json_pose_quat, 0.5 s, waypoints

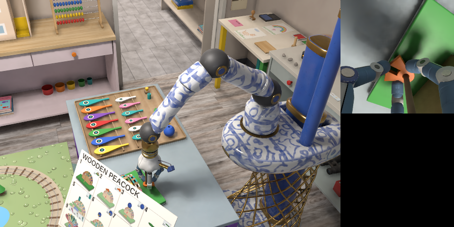R 554 36 42, 2 0 -100, 98 20 2, 26, tips 0 -20 146, 19 11 146, -18 11 146. Base. Camera 836 960 1140, -29 -73 -62, -94 35 2
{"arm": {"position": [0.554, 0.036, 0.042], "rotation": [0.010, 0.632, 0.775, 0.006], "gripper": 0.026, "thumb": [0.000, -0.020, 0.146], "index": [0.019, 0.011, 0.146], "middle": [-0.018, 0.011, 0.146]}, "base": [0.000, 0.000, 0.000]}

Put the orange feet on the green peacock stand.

{"arm": {"gripper": 0.032, "thumb": [0.000, -0.023, 0.147], "index": [0.021, 0.012, 0.146], "middle": [-0.021, 0.012, 0.146]}}
